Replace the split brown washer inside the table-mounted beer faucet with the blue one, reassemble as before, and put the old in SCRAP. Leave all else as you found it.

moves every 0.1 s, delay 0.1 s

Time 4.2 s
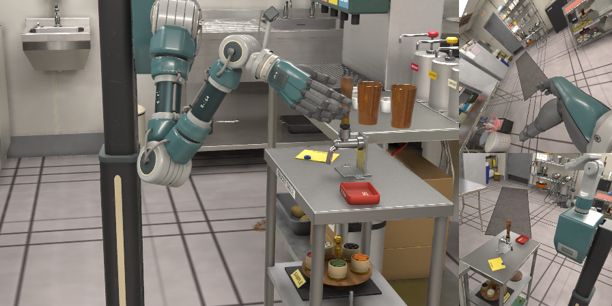C516 R555574622593533517510520403096t515488623i522605624m504606625r487586622l473594607e464622655

Rr503468451l505455455
Rr502492471l503483458
Rr500499490l500499479
Rl501500496
Rr500501496l501500497
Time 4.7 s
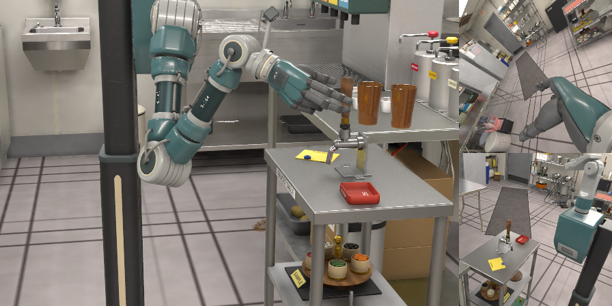C516 R555574622593533517510520403096t515488623i524605624m506606625r490539570l478539562e464622655

R501498502499499500500r500500498l501500498
R505496503496498499500r500500498
R509494504493497498500r500500499l500500499
R513492506491496498500e507499498
R516489508488495498500e510498497
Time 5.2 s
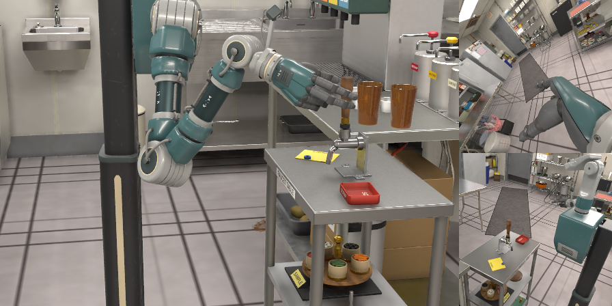C516 R558572623593533518514514402096t515488623i524605624m506606625r490540567l479539560e464622654

R520485510484494497500e511497495
R523483513481494496500e511496494
R526481516478493495500e513496493
R528479519474492495500e515495493
R530476523471491494500e516494492
